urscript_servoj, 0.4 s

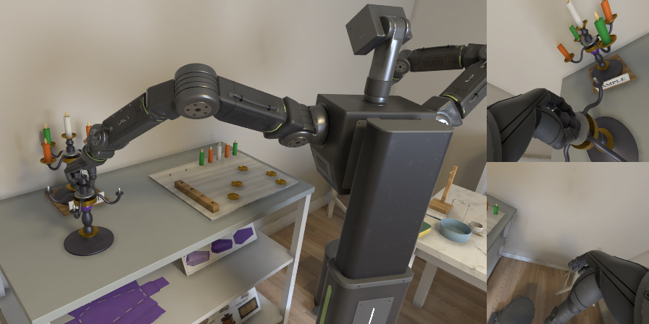R joints -9 128 15 119 99 -46 46, 484 -302 1183, 0 0 -100, 100 0 0, 81, tips 13 -10 103, 18 89 104, 3 90 105, -11 90 102, -24 88 86. L joints 40 122 -88 85 108 -18 24, 190 761 1004, 0 0 -100, -53 -85 -1, 17, tips 12 -24 104, 20 -53 105, 6 -55 105, -9 -36 47, -19 -35 43. Torso joints 770. Base. Camera -803 594 1543, 87 -25 -42, -24 -97 9
servoj([-0.1618, 2.2411, 0.2616, 2.0695, 1.7263, -0.8021, 0.8000]) # right
rq_move(0) # right
set_thumb([0.013, -0.010, 0.103]) # right
set_index([0.018, 0.089, 0.104]) # right
set_middle([0.003, 0.090, 0.105]) # right
set_ring([-0.011, 0.090, 0.102]) # right
set_little([-0.024, 0.088, 0.086]) # right
servoj([0.6952, 2.1356, -1.5423, 1.4791, 1.8853, -0.3060, 0.4134]) # left
rq_move(201) # left
set_thumb([0.012, -0.024, 0.104]) # left
set_index([0.020, -0.053, 0.105]) # left
set_middle([0.006, -0.055, 0.105]) # left
set_ring([-0.009, -0.036, 0.047]) # left
set_little([-0.019, -0.035, 0.043]) # left
set_torso([0.770])
set_base([0.000, 0.000, 0.0000])

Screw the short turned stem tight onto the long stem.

servoj([-0.1617, 2.2440, 0.2634, 2.0708, 1.7264, -0.8026, 0.8031]) # right
servoj([0.8674, 2.1280, -1.6041, 1.4438, 1.9582, -0.3746, 0.1774]) # left
rq_move(250) # left
set_thumb([0.011, -0.058, 0.088]) # left
set_index([0.017, -0.036, 0.098]) # left
set_middle([0.005, -0.039, 0.098]) # left
set_little([-0.018, -0.036, 0.043]) # left
